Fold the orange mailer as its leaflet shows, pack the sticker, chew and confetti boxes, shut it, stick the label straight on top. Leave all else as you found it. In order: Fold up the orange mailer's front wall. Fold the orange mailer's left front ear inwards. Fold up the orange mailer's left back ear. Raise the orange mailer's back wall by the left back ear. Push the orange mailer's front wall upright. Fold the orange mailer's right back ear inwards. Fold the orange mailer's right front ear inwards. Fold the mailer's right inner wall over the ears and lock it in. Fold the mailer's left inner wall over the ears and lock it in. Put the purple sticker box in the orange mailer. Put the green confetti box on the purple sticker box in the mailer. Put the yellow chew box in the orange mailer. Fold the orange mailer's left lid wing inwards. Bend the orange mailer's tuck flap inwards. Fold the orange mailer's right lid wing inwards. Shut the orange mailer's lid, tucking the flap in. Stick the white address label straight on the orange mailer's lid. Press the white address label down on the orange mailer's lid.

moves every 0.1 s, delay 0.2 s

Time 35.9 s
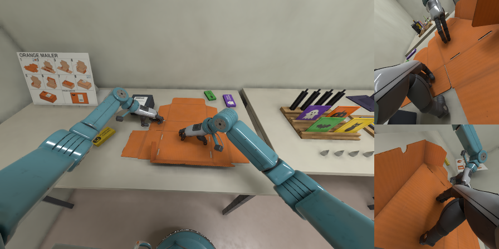C547 R509620337503598519404497528096t513490622i521600626m504605625e578591273 L456624366506600502402507483030t516484607i516422608m506456575e420573295 E505547

hold
Lt500502500
hold
hold
hold
Lt500503500
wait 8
Ri506487503
hold
hold
Ri505488502
hold
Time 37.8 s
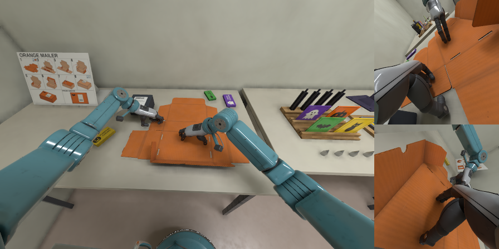C547 R509620337503598519404497528096t513490622i521600626m504605625e578591274 L456624366506600502402507483031t516485607i516422608m506456575e420573295 E505547

L499505500
hold
Rt507503501
hold
hold
hold
hold
hold
Lt501502500
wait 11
R502521495 L504506500
L509506500
R501521496 L512506500
L512506501t501500499
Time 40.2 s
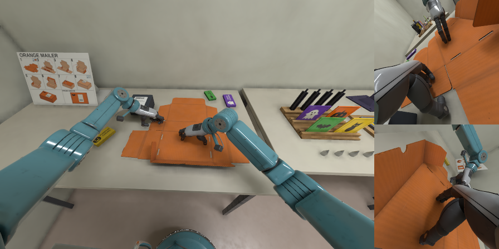C547 R509620337503598519404497528096t513490622i521600626m504605625e578591274 L457624366506600502402507483032t516486607i516422608m506456575e420573295 E505547

L510506501
Ri505488502 L509506500499501498500
R501521495 L508502499500501495500t500496498
L508496499500500493500
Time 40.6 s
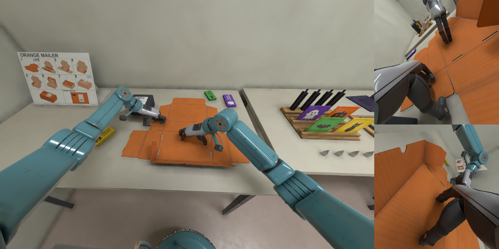C547 R509620337502598519404497528096t513489622i521599626m504605625e578591274 L459624366505600502402506483034t516488608i516422608m506456575e422573296 E505547

Rt506505501i505488503 L508490500500500492500t500495498
L509483500501500491500t501494497
Ri505491502 L513477500501502494500t501494497
Rt504505501i505492501 L519475499500503497500t502494497
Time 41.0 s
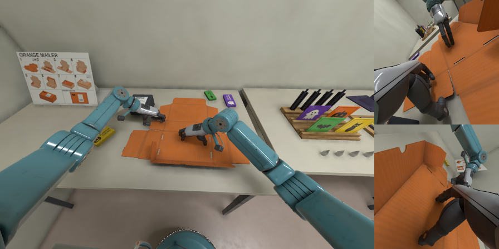C547 R509620337502598519404496528096t515488622i521597627m504605625e578591273 L460621366514599503402514483034t515488608i516422608m506456575e420574295 E505547

Ri505494501 L528476498499504499500
Ri505495500 L534483497499505501500t501495497
Ri505496500 L540494497499505503500
L542504498498505504500
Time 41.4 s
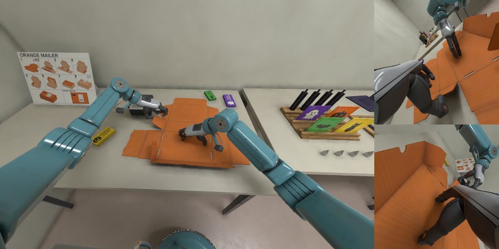C547 R509620337502598519404496528096t516488622i521596627m504605625e578591274 L467609366517599503402517488029t516483606i516422608m506456575e420572296 E505547

Ri504493502 L540514499498505503500t500502500
Ri504491502 L535515501500504502500t500503501
L528523501500503502500t500504501
Ri504493501 L521527503t500504501
